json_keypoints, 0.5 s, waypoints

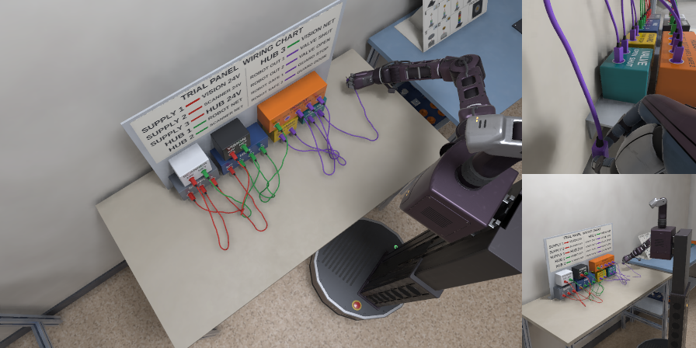R 532 -407 76, 70 -26 -67, 34 94 -1, 2, tips 13 29 104, 13 51 105, 6 38 53, -8 34 48, -18 34 44. Base. Camera 221 542 1322, 25 -29 -92, -77 -63 -1
{"arm": {"points": [448.1, -375.9, 156.0, 527.7, -417.8, 75.7, 535.4, -396.8, 75.5], "thumb": [12.9, 29.4, 103.8], "index": [13.3, 51.1, 104.9], "middle": [5.6, 37.6, 53.1], "ring": [-8.3, 34.5, 48.2], "little": [-18.1, 33.9, 43.7]}, "base": [0.0, 0.0, 0.000]}

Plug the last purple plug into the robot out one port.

{"arm": {"points": [390.3, -304.7, 241.5, 472.3, -341.1, 161.2, 478.5, -322.0, 161.3], "thumb": [14.3, 39.2, 100.7], "index": [14.3, 40.1, 101.9], "middle": [5.6, 37.1, 53.7], "ring": [-8.3, 35.1, 47.5], "little": [-18.1, 34.9, 42.7]}}
